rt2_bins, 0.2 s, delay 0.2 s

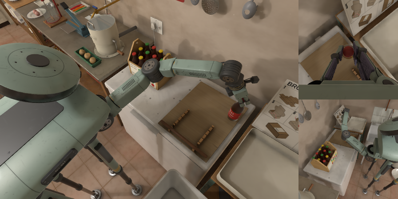R 677 -553 221, 33 -37 -87, -75 -66 0, 27. Base. Camera 42 -525 945, 44 40 -81, 58 -81 -8

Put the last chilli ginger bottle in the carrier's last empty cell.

0 125 165 137 128 127 118 255 128 128 128
